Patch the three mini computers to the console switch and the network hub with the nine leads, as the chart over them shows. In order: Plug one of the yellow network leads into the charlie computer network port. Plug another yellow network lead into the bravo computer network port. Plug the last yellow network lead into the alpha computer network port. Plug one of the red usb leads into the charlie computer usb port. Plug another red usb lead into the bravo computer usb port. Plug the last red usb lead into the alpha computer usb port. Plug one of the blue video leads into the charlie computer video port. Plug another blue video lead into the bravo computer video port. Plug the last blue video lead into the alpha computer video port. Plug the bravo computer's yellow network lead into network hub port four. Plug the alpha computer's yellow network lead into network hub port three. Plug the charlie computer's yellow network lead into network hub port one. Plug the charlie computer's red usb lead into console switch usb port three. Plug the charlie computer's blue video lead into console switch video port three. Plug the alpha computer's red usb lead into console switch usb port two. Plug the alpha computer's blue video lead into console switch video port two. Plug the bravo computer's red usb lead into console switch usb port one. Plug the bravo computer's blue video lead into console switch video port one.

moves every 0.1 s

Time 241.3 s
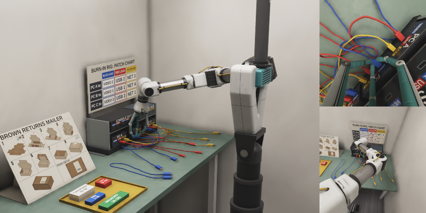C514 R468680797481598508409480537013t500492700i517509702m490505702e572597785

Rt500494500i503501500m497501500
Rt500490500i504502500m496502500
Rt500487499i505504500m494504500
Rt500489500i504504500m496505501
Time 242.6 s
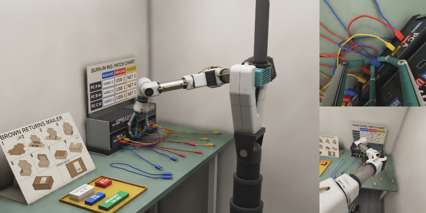C514 R467680797481598508410479537021t500487701i520511701m487507699e572597785

R500497498t500508498m500500502
R503493497t500508497
R507485494t500508496
R515472489t500506496
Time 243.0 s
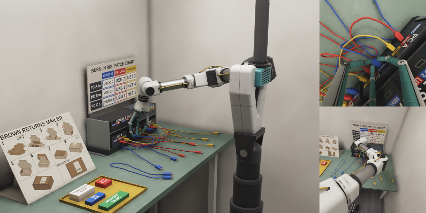C514 R468678796481598509410479537016t500494698i520511701m487507701e574596785

R524461481500497500500t500502497
R531461468500486499500t500495502
R533467456500473498500t500494503i501501499m500501499
R529477450500460498500e522489510
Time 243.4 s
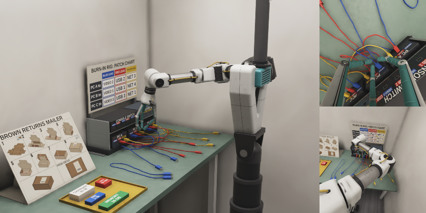C514 R478666785480598505404479519019t500490699i520511700m488507700e583592790

R524486449500452497500m499501499e516490507
R520492451500449497500e508491504
R517495452500448497500
R515496452500448497500
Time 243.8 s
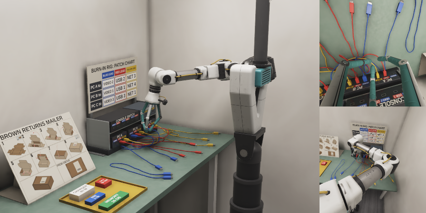C514 R485663768483598494410482461021t500489699i521512700m487508700e587588792

R515497452501448497500
R514498452501448498500
R514498451501448498500
R514499451501448499500e484497495
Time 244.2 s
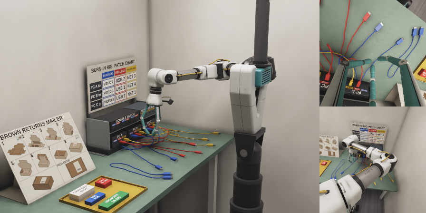C514 R491663751491599488449485415021t500489699i521512700m487508700e584588791

R514499451502448499500e482496494
R514499451502448499500e480496493
R514499451502448499500
R514500451502448500500
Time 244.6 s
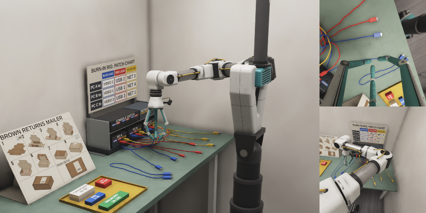C514 R496663734500599487508487401021t500489699i521512700m487508700e577587789

R513500450502448501500
R514500450502448501500
R514501450502448501500
R514502450501448501500e473498485
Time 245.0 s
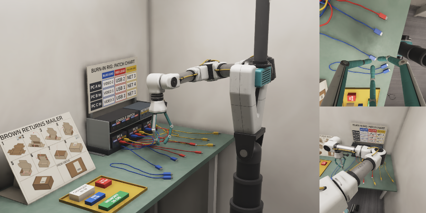C514 R501664718506600492564490424021t500489699i521512700m487508700e568588784

R514503450501449501500
R515504450501448501500
R516507450501448502500
R516512448500449502500
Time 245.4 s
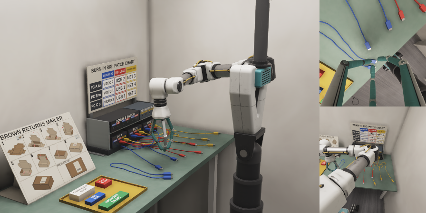C514 R506666702507600497597492476021t500489699i521512700m487508700e557588777

R516518449500453502500
R514525456500463501500
R511530466500474501500
R507527479499486501500
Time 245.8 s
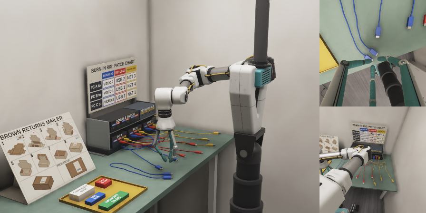C514 R510674688507600501598493518021t500489699i521512700m487508700e548592769

R504521489
R501511496
R501505498500500500500
hold
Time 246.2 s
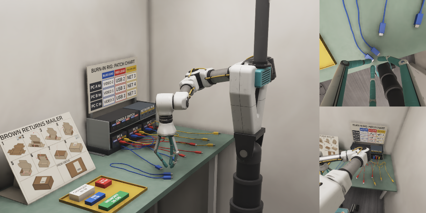C514 R511679686506600500598494521021t500489699i521512700m487508700e548596767

hold
hold
R500499495
R500499489
R500499480
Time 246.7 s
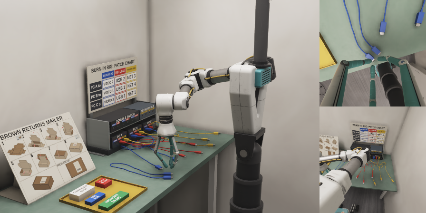C514 R511679684506600500598494521021t500489699i521512700m487508700e547596766

R500499475
R500499477
R500499482
hold
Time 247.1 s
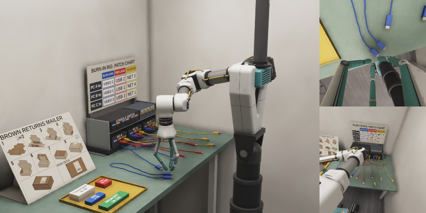C514 R511679677506600500598494521021t500489699i521512700m487508700e543597761

R501499495
hold
hold
R496502503
R491507506
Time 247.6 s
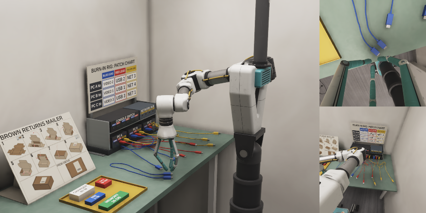C514 R511679677506600500598494521021t500489699i521512700m487508700e542598760

R487516510
R487523510
R491526508
R495524504
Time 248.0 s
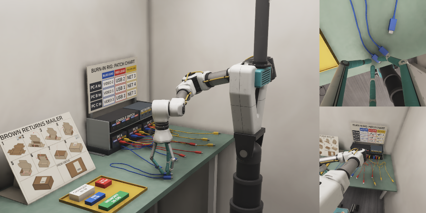C514 R506686681507600500598493521021t500489699i521512700m487508700e544600761

R498518501
R500512499
hold
R500502498
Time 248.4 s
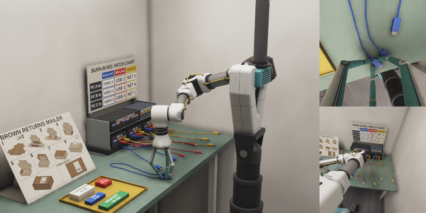C514 R506691681506600500598494521021t500489699i521512700m487508700e544603760

R500500498
hold
hold
R500499500
hold
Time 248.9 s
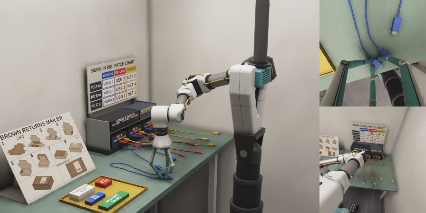C514 R506691681506600500598494521021t500489699i521512700m487508700e544603760

R500499501
hold
R500499500
hold
hold
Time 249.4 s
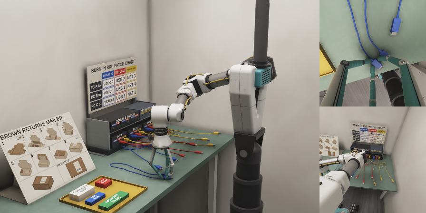C514 R506691682506600500598494521021t500489699i521512700m487508700e545603761

Rt500502501i490495500m508496500
hold
Rt500502500i491495500m507496500
Rt500502499i486492497m511494498
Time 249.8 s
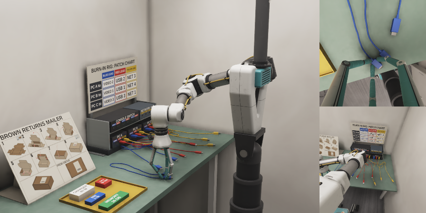C514 R506691682506600500598494521016t500490700i518510702m489505701e545603761

Rt500504498i481490494m516492495
Rt500505498i477488492m520491493
Rt500507497i476489491m524492491
Rt500509497i475490491m526494490
Rt500511497i474492491m527496490
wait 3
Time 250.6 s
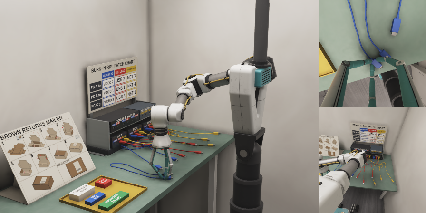C514 R505691682506600500598494521013t500491700i517509701m490504701e544603761

R501495499
R500488500
R498475503500502501500
R496465507500505501500
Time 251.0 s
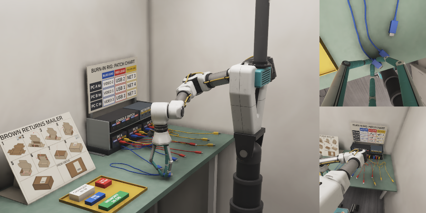C514 R505686682506600500598494519013t500491700i517509702m490504701e544601761

R493458515500515500500
R489457523500526499500
R487463528500537499500e513482519
R486471529500543499500e515486519
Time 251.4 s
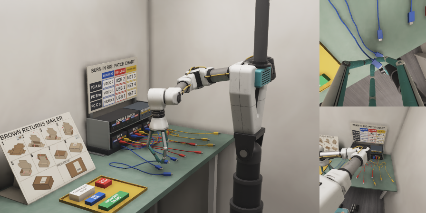C514 R501673690506600498599494488013t500491700i517509702m490504701e547594767

R486479529499545499500e517489519
R485483530499545499500e517494517
R485487530499545499500
R485489531500545499500
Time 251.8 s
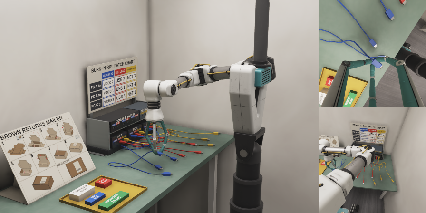C514 R496667701505600493579492439013t500491700i517509702m490504701e553592773

R486492530500545499500
R485493531500545500500
R485495531499545500500
R485496531499545501500
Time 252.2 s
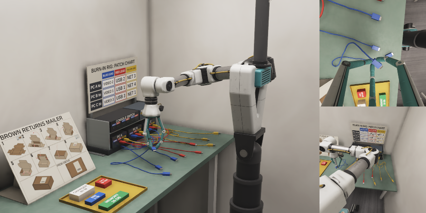C514 R491665712501600491536491407013t500491700i517509702m490504701e559592778

R485497531499545500500
R485498530499544500500e515501510
R485499530499544500500e514500509
R485500530499545501500
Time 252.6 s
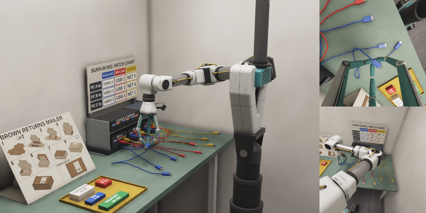C514 R485665722496599490484490402013t500491700i517509702m490504701e564593781

R485501530500545501500
R484502530500545501500
R483503529500545501500
R483504528499545501500
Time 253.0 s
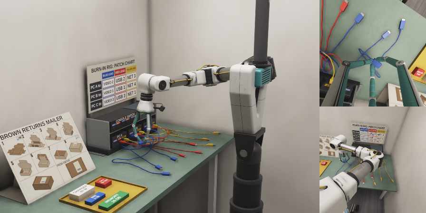C514 R479666733491599493436489424013t500491700i517509702m490504701e566594782

R483505528500545502500
R483505527500545502500e501505499
R482507527500545502500
R481509526500545502500
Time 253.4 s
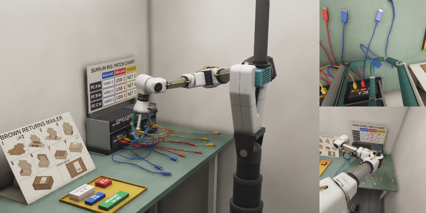C514 R473668744487599499406487468013t500491700i517509702m490504701e567596781

R479512526500546501500
R476515526500545501500
R471518527501540501500
R468521527501532501500
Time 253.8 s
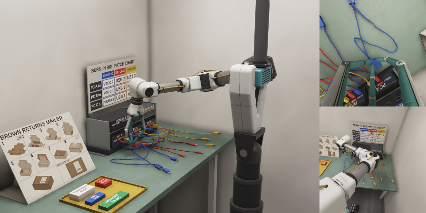C514 R464674754487599506403487518013t500491700i517509702m490504701e562601777

R468520524501520501500e477505481
R471517520500510501500
R478511514
R485505509
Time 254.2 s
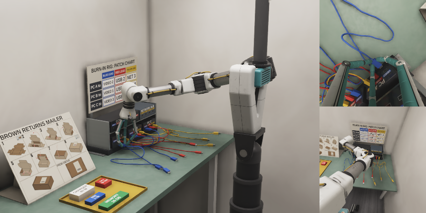C514 R454680761488599507406487531013t500492700i517509702m490504701e554602771

R492501504501500501500
hold
hold
hold
hold
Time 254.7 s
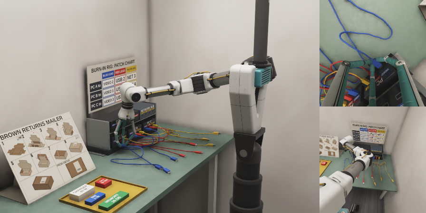C514 R453680762487599508406486530013t500491700i517509702m490504701e553602770

R499498500499501499500
R496496501497502499500
R495496502497502499500
R495497501
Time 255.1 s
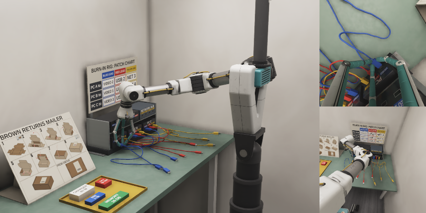C514 R451680763489599505406488533013t500491700i517509702m490504701e552601769

R496498501
R496498501
R497498501
R497498501
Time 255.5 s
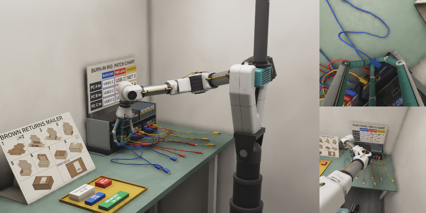C514 R450680763489599505406488533013t500491700i517509702m490504701e550601767

Rt500500499i493497497m505499497
Ri488495495m509498496
Rt500502499i484495494m512498494
Rt500505499i479496492m517498492
